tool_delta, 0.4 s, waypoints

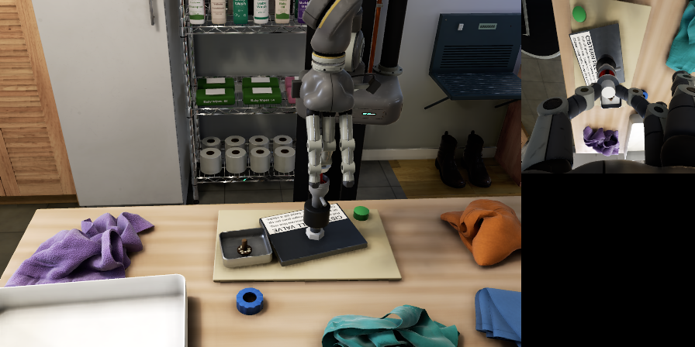R 124 512 869, 0 100 -4, 8 -4 -100, 17, tips 0 -21 175, 30 105 172, 0 19 177, -30 96 176. Camera 749, 0 54 84, 100 -1 0

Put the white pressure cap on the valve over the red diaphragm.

R500498528500500500485t500527487i500500500m500459477r500500500
